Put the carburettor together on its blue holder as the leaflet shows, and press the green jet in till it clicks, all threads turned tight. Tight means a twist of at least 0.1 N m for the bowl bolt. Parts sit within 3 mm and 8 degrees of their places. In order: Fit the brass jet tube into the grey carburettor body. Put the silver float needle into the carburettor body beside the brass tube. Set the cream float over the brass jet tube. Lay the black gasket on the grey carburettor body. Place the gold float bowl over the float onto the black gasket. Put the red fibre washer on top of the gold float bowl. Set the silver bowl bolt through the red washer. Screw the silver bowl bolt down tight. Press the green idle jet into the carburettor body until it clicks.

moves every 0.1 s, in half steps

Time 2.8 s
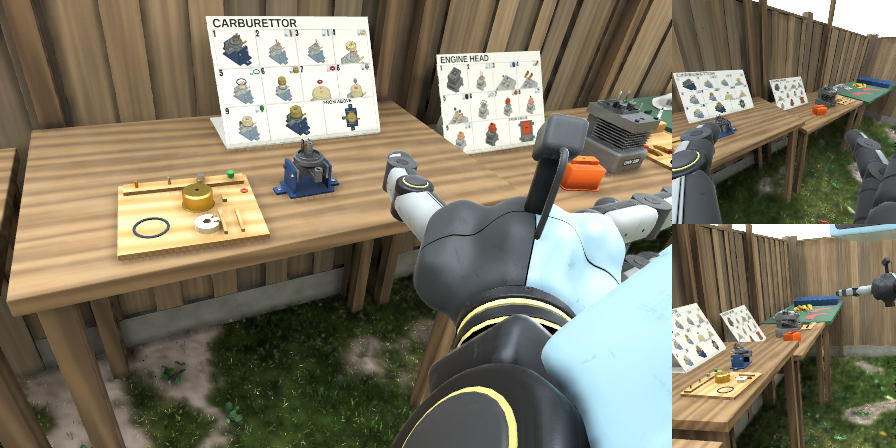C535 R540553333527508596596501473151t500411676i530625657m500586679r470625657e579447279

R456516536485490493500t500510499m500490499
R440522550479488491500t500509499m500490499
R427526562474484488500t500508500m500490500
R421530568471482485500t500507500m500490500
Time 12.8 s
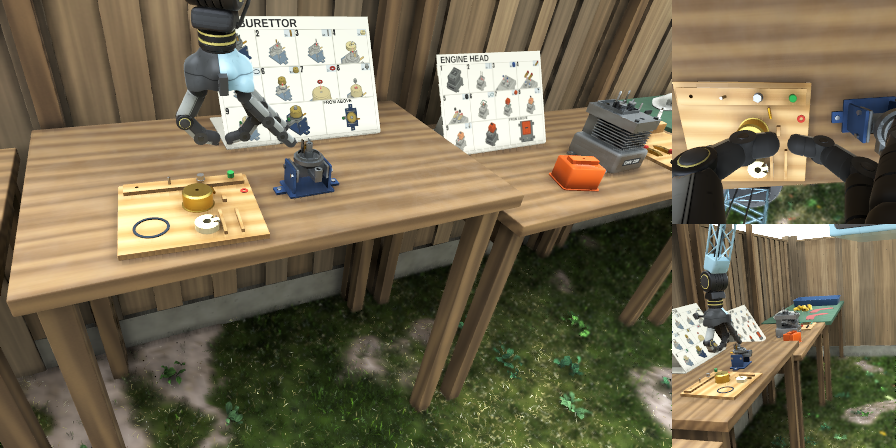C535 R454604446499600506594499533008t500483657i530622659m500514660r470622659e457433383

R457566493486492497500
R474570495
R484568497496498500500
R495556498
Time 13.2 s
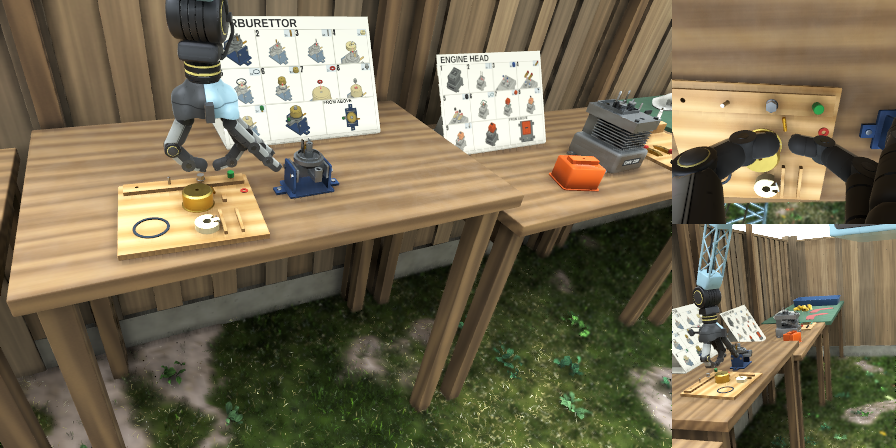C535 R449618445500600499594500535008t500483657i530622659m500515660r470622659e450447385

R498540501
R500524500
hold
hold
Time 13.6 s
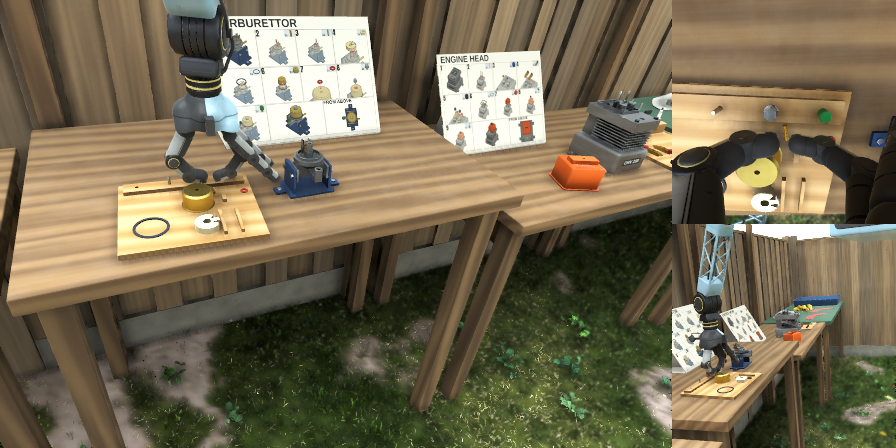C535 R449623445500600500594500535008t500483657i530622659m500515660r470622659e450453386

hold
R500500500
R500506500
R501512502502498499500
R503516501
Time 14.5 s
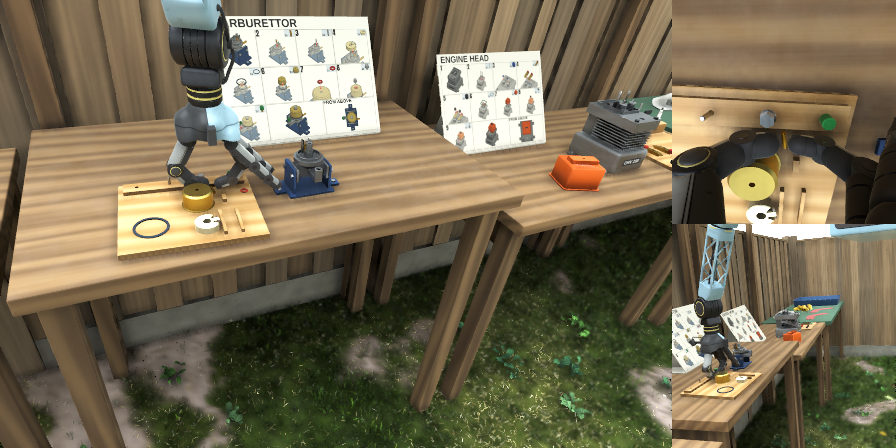C535 R449627445500600500593500536008t500483657i530622659m500515660r470622659e450457387

R500508500
hold
hold
Rt500502500i500503498m500498500r500502498
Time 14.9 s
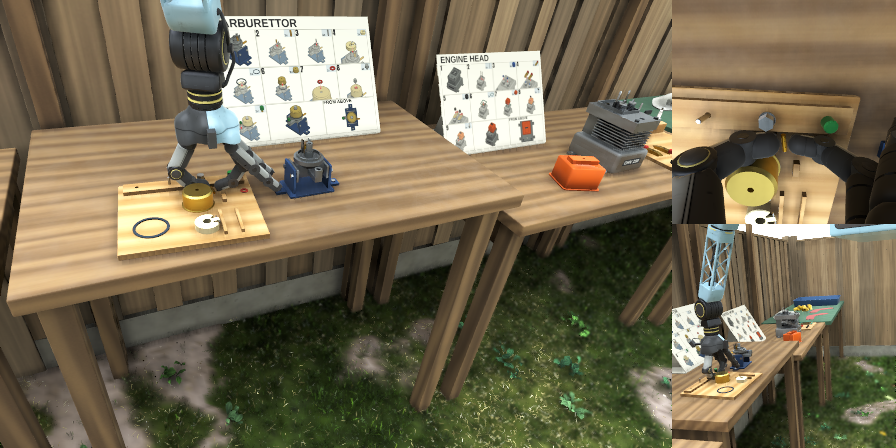C535 R449628445500600501593500536008t500483657i530622659m500515660r470622659e450458387

Rt500505500m500495500
hold
Rt500504500m500495500r500503497
Rt500504500m500495500
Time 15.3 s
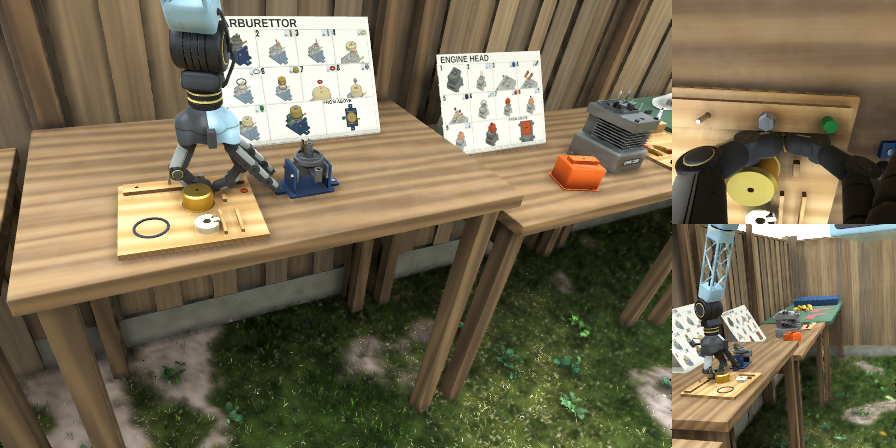C535 R449628445500600501593500536000t500487658i530624657m500510660r470621660e450458387

hold
Rt500500499i500500501m500498498
Rt500501498i500494505m500495496r500500499
Ri500493506r500496503
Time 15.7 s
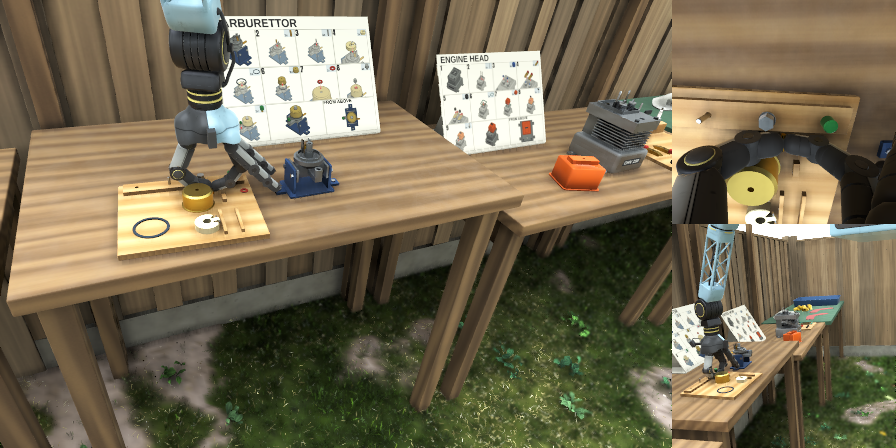C535 R449628445500600501593500536000t500487658i530624658m500509660r470620661e450458387

R500498500t500503499i500491507m500495498r500495504
R500486500i500496503r500497503
R500470500t500503498i500498501r500498501
R501446502500502500500
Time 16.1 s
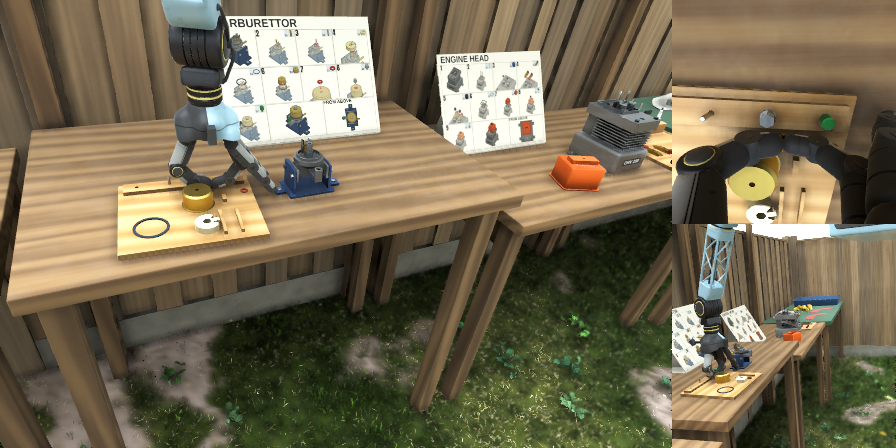C535 R449626445500600501593500536000t500487658i530610669m500508660r470612667e450455386

R505424502498504501500i500502499r500497502
R521408505498510501500r500494504
R538404509500516500500
R555408516504524500500
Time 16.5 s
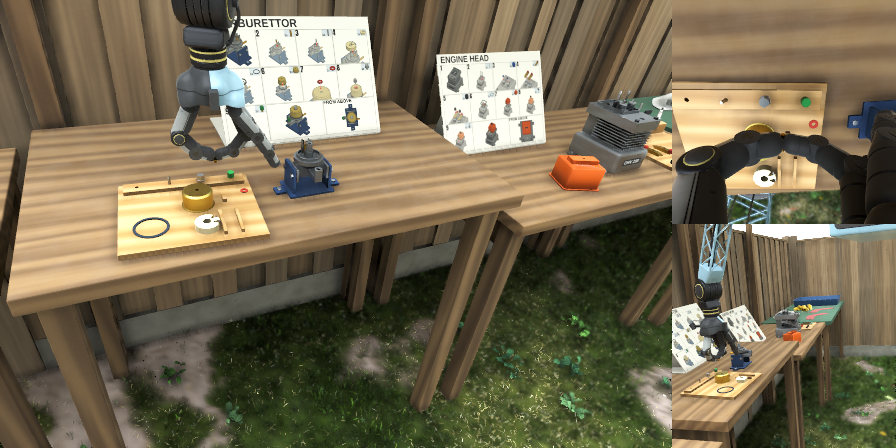C535 R452611446500600501595500531000t500487658i530609670m500508660r470608670e451440384

R565414518511530500500
R569426519524534502500
R564440517537532501500
R555462511545526500500
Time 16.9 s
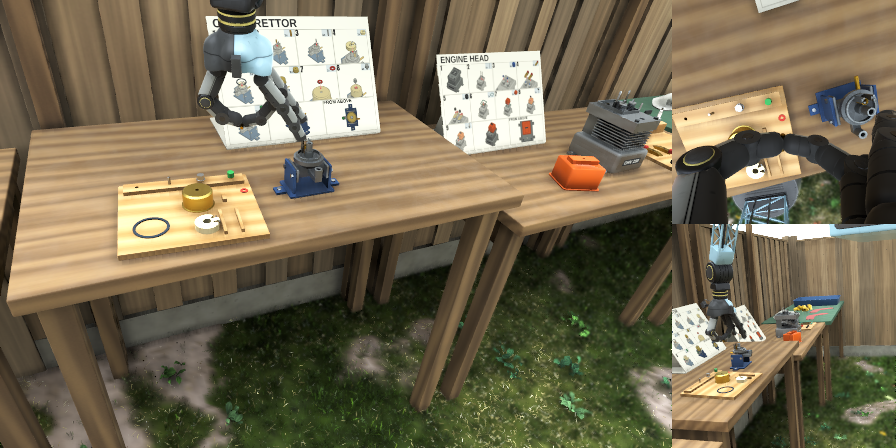C535 R466593451501599517600498508000t500487658i530610669m500508660r470606671e459424380

R543478507547520500500
R538492505549518499500
R534496506551516498500e568504494
R534500504551512498500
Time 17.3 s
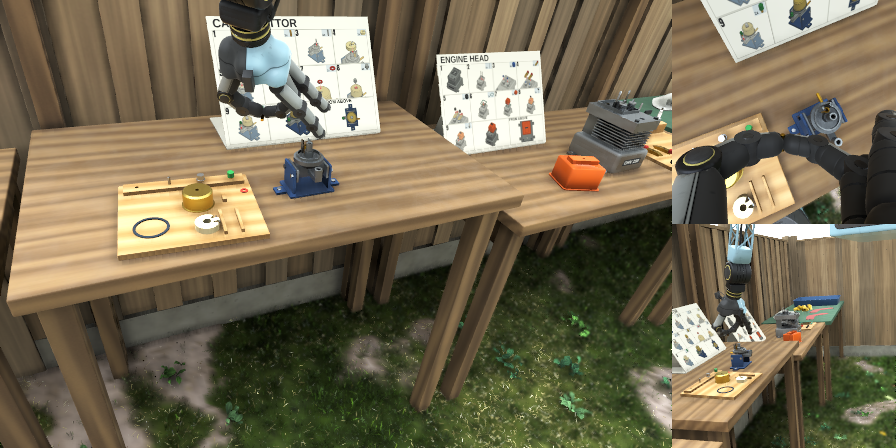C535 R475589453506587548600497493000t500487658i530610669m500508660r470606671e472420378

R530500506550510496500
R532500505550510496500
R531502508552508496500
R534504506554504495500
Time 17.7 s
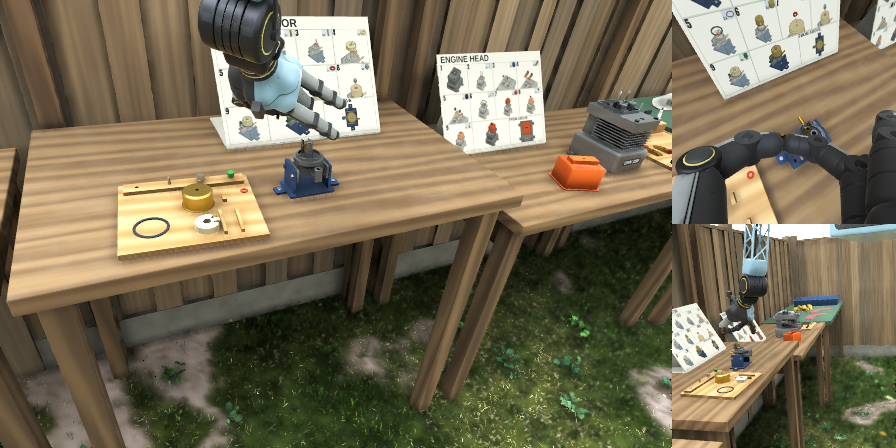C535 R482588455512566574599498486000t500487658i530610669m500508660r470606671e483429379

R536504510557502493500
R538504511559502493500
R538508511561500492500e519634516
R536518510559500491500e497642516
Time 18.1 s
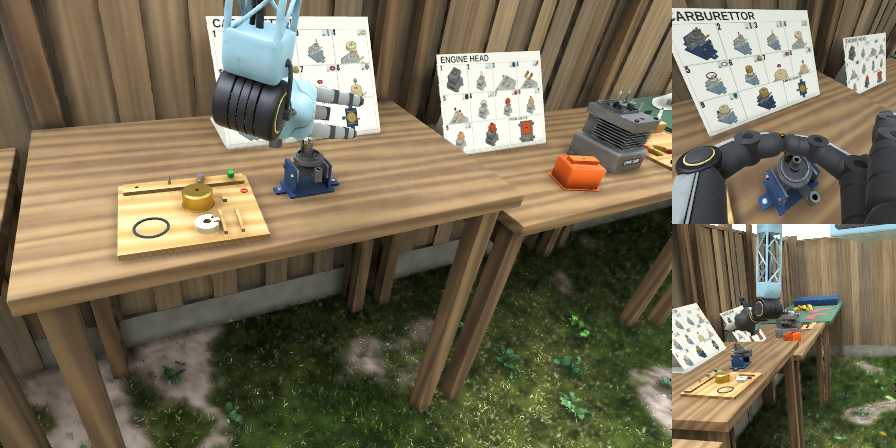C535 R490588458516532593599500484000t500487658i530610669m500508660r470606671e491450381

R529528510555500492500
R522544507542500493500
R518554504530500495500
R509552501
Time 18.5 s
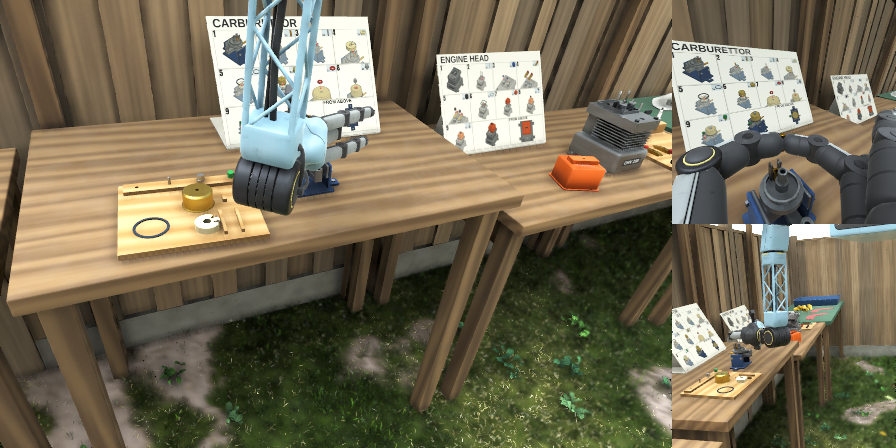C535 R495593459516505599599500484000t500487658i530610669m500508660r470606671e491477382

R500542500506500500500
R498522501502500499500
hold
hold
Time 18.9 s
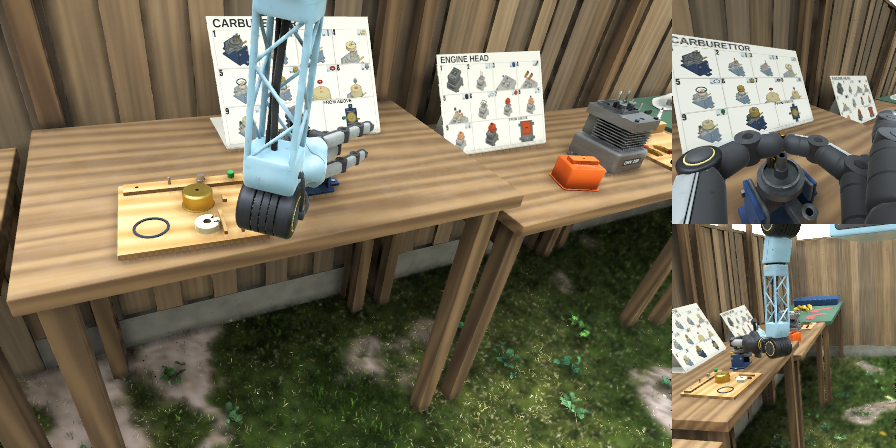C535 R495600459516500599599500484000t500487658i530610669m500508660r470606671e491484381

hold
R499502503
R501504502
R501506502
R501508502
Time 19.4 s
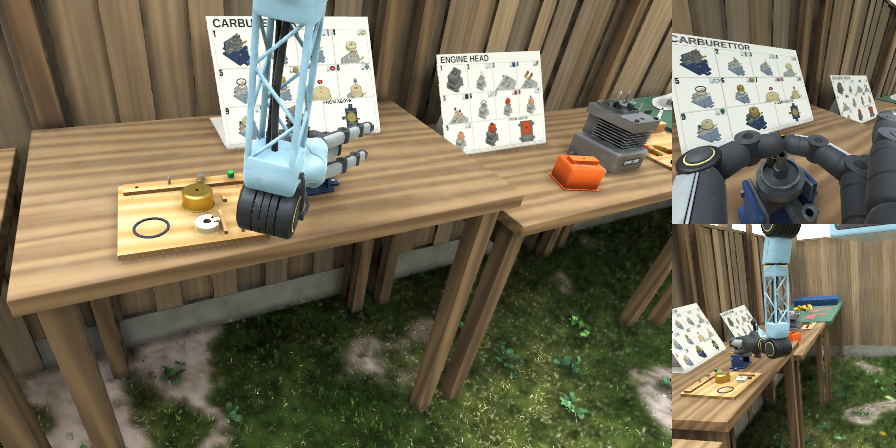C535 R496601460516500599599500484000t500487658i530610669m500508660r470606671e491485381

R501508502
R500510500
R499510498
R499508498
